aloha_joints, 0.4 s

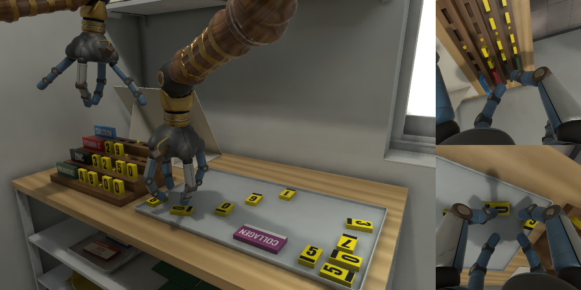R joints 36 37 -101 73 39 -61 2, 602 -53 52, 9 11 -99, 63 76 14, 61, tips 0 -41 180, 39 0 179, 0 39 179, -39 0 179. L joints 30 27 -50 86 13 -109 34, 675 235 262, -4 16 -99, -97 -25 0, 20, tips 0 20 179, 145 0 157, 0 -20 179, -146 0 158. Torso joints 691. Base. Camera -33 -386 377, 91 32 -28, 32 -95 -2
[0.524, 0.474, -0.869, 1.508, 0.222, -1.901, 0.593, 0.10, 0.000, 0.020, 0.179, 0.145, 0.000, 0.157, 0.000, -0.020, 0.179, -0.146, 0.000, 0.158, 0.627, 0.654, -1.767, 1.269, 0.682, -1.067, 0.029, 0.31, 0.000, -0.041, 0.180, 0.039, 0.000, 0.179, 0.000, 0.039, 0.179, -0.039, 0.000, 0.179, 0.691, 0.000, 0.000, 0.000]

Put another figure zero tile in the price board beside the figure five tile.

[0.524, 0.473, -0.869, 1.510, 0.222, -1.903, 0.593, 0.11, 0.000, 0.020, 0.179, 0.145, 0.000, 0.157, 0.000, -0.020, 0.179, -0.145, 0.000, 0.158, 0.583, 0.690, -1.779, 1.259, 0.730, -1.200, 0.058, 0.30, 0.000, -0.039, 0.179, 0.039, 0.000, 0.179, 0.000, 0.039, 0.179, -0.039, 0.000, 0.179, 0.691, 0.000, 0.000, 0.000]
